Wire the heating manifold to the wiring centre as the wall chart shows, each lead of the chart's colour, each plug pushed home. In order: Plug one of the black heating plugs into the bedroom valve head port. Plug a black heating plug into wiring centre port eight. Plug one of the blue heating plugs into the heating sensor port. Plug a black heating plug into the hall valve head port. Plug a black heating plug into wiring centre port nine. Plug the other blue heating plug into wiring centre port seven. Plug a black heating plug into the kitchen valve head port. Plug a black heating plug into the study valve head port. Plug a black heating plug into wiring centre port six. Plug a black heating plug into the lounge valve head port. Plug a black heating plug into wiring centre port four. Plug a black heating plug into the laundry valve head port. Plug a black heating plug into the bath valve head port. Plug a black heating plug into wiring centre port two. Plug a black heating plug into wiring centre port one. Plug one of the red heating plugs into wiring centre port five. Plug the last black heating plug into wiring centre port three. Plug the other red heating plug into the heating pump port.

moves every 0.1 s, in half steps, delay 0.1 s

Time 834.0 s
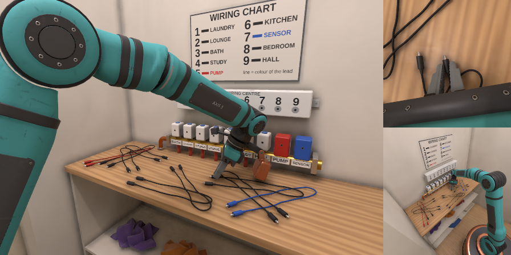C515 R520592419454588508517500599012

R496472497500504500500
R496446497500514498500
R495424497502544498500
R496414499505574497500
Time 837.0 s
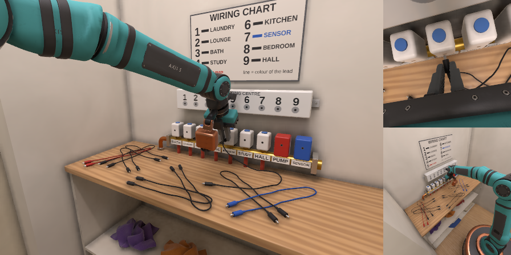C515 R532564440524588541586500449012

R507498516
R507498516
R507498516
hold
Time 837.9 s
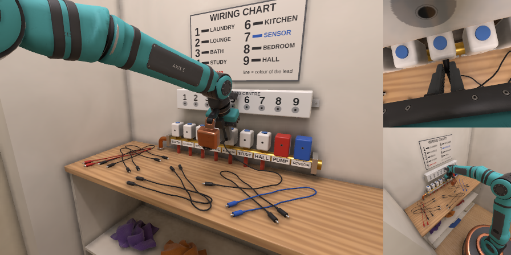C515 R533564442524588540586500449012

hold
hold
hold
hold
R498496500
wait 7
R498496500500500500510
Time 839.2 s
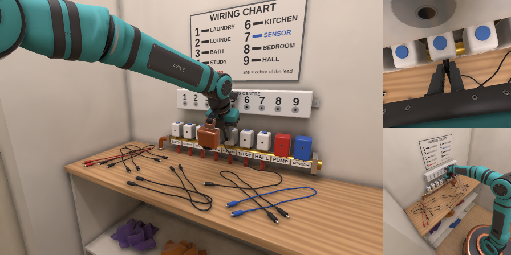C515 R533564442524589540586500449012

hold
hold
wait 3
R486488479502498498500
R474480458504492499500
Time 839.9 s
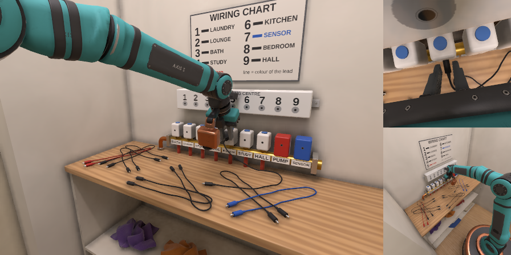C515 R533564442524589540586500449022

R459470422504468499500
R450468398502442498500
R450476388500416498500
R453486390498400498500
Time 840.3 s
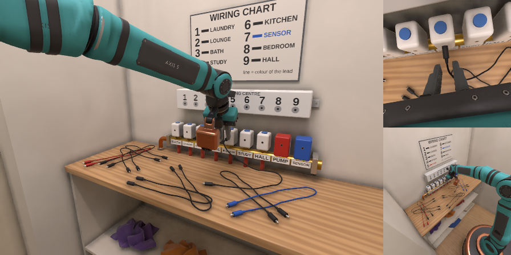C515 R529561434519588544592500460022

R458496397498388498500
R461504400500380498500
R464516405500376498500
R466528409500374500500
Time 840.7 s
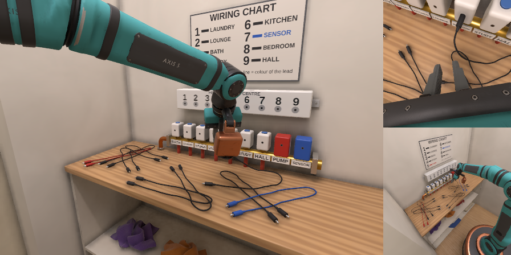C515 R522560418496588547599498513022

R470544418500372500500
R472558429500372500500
R482572449498380500500
R493580474498390502500
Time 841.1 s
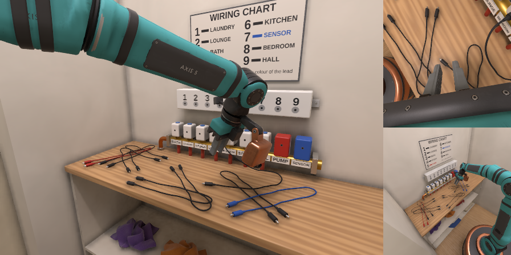C515 R518565405469588535571497570022

R504574501498416502500
R514562521498444502500
R513540525
R509520518
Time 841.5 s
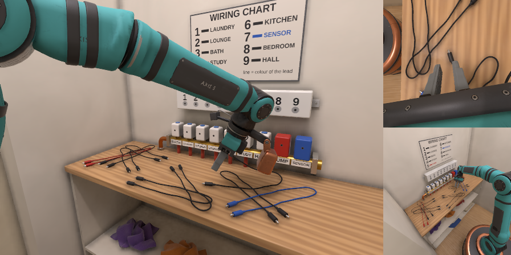C515 R517576403456588517532498595022

R504506509500496500500
hold
hold
R498498500
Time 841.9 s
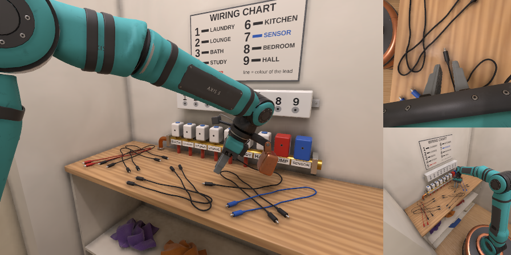C515 R519579405455588512524498597022

hold
R485510501
R471524504498498500500
R460540506
R462550506498496502500
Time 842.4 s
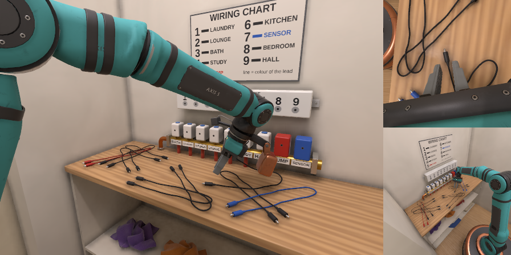C515 R518581406455588512523498597022

R471552504
R483550503498498500500
R492540500
R496528499
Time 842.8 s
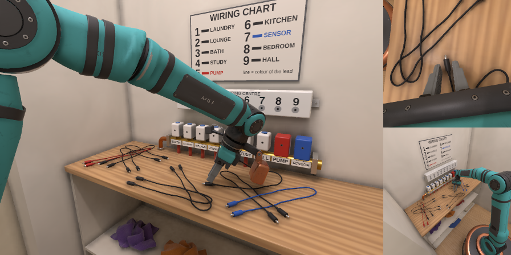C515 R513589407454588510522500598022

R498514500500500500500
R498506500
hold
hold
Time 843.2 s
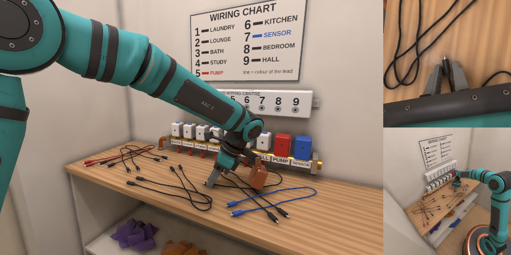C515 R513592407454588510522500598022

hold
R498498498500500500478
hold
hold
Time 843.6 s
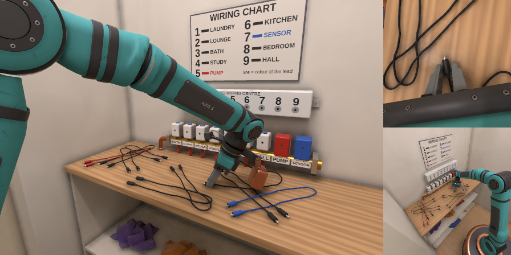C515 R513593407454588510522500598012

hold
R496490497
R492472490500504498500
R490444478500512498500
R488408459502532498500
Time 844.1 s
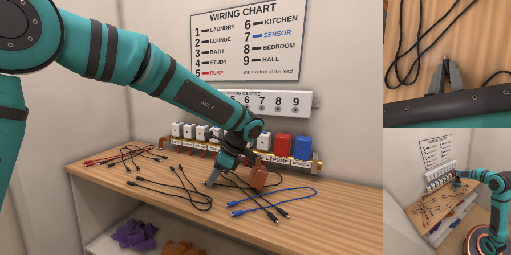C515 R513591406454588510522500597011

R496374448502554498500
R518352453502576498500
R544342466502592498500
R571344490500600500500
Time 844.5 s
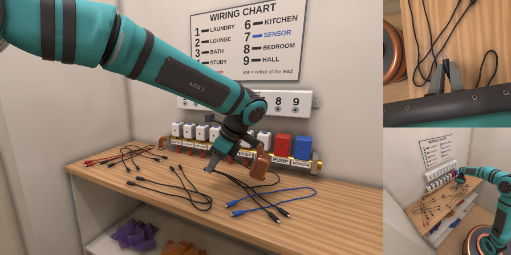C515 R512577400458589521543499590011

R592352509500604500500
R612360523500608500500
R624372532502612500500
R634386536502616500500
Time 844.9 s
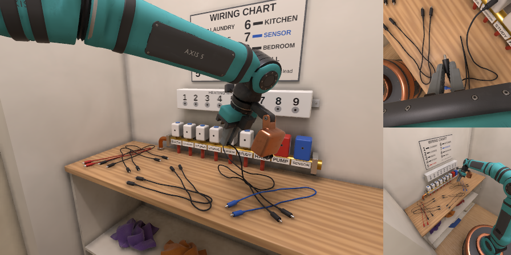C515 R527552400478589540587499550011

R639400539502618500500
R644414542502620500500
R643428548502614498500
R633448556502600498500
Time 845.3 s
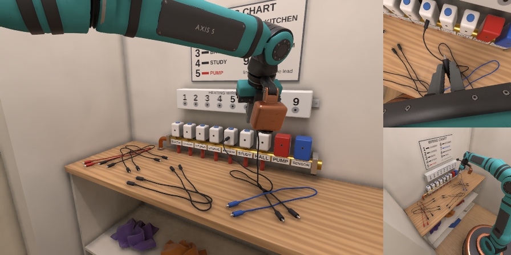C515 R548537406504589546600500491011

R616468563502578498500
R587488563502552498500
R559500553502530498500
R532504535
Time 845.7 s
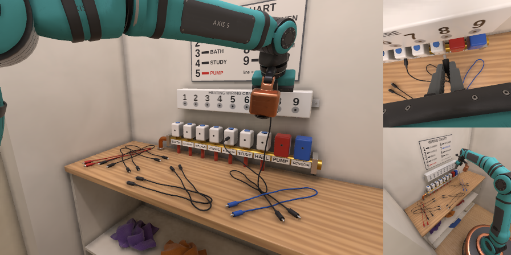C515 R566533415522589541588500452011

R513500517
hold
hold
hold
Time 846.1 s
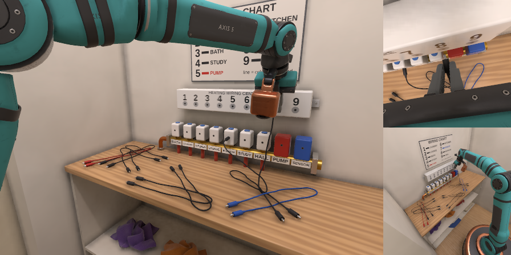C515 R569533418524588541586500449011

hold
hold
hold
R500496502
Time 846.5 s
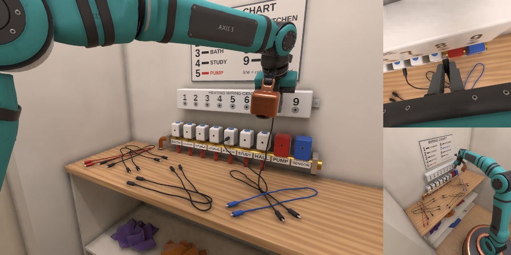C515 R569533418524588541586500449011

R503496507500500498500
R504496511
R506496511
R506496511
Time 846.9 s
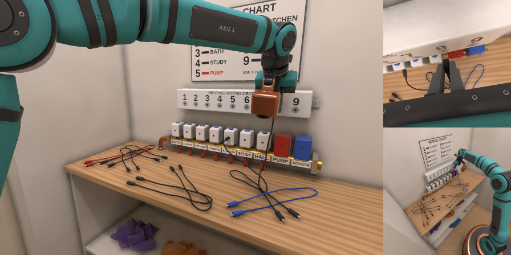C515 R569533419524588541586500449011

R506496511
R505496513
R505496513
R505498515
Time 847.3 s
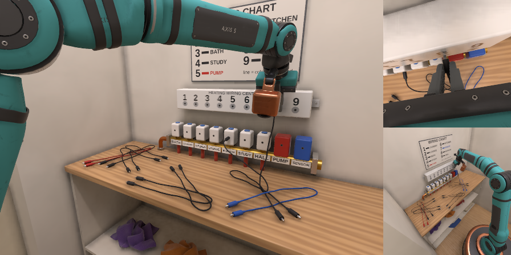C515 R571533421524588540586500449011

R507498516
hold
hold
R501498504
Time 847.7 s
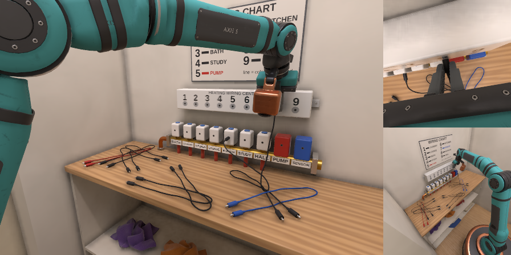C515 R571533422524588540586500449011

R498498502
hold
hold
hold
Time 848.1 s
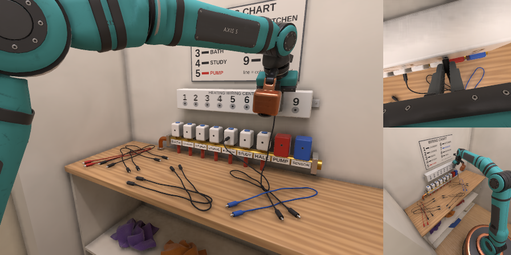C515 R571533422524588540586500449011

R498496500500500500500
hold
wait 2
R498496500500500500511
hold
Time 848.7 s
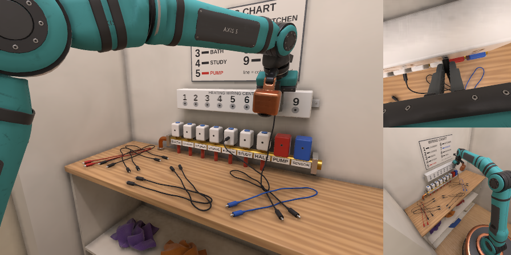C515 R571533422524588540586499449011

hold
hold
hold
hold
hold
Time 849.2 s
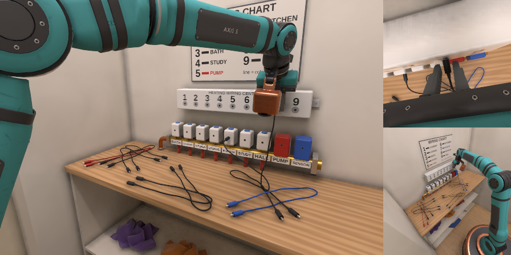C515 R571533422524588540586499449022

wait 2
R488476489502498498500
R477456475502492498500
R450440447500468500500
R424442421496442499500
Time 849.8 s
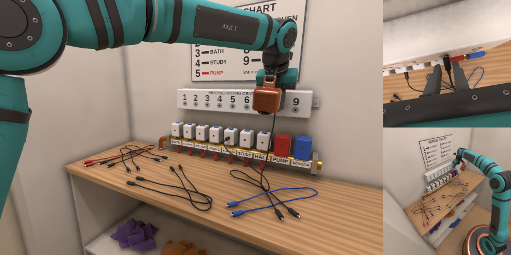C515 R571531421524588541586500450022

R401466406492412498500
R390494402490392498500
R385522403491380496500
R386544407491376496500
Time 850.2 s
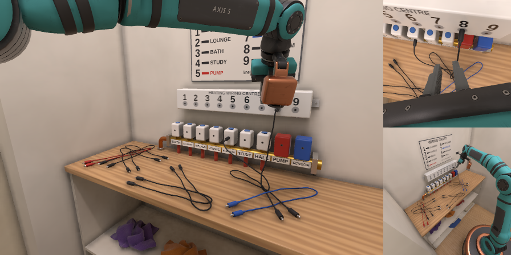C515 R556525407506590544600497491022

R390558408493374494500
R394570411493374494500
R402582412493372494500
R409590416495372495500
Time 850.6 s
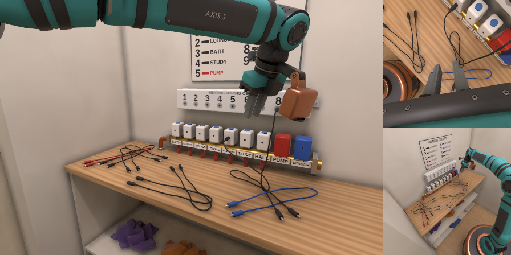C515 R542533396485591538589495546022

R422602423496372497500
R437610428498372502500
R463622439496372507500
R487632452495376513500
